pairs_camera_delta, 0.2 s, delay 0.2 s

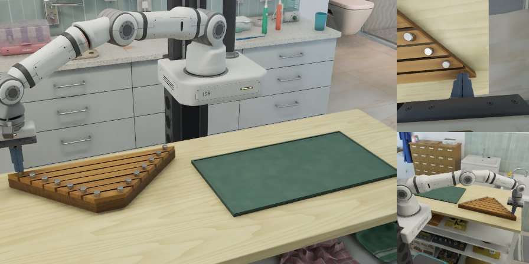R -486 93 1314, -1 90 44, -94 15 -32, 0. Base. Camera 746, 1 -89 -45

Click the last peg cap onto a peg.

position x=+0 y=-6 z=-3 rotation rx=+0.5 ry=+0.1 rz=-0.2 grip=+5
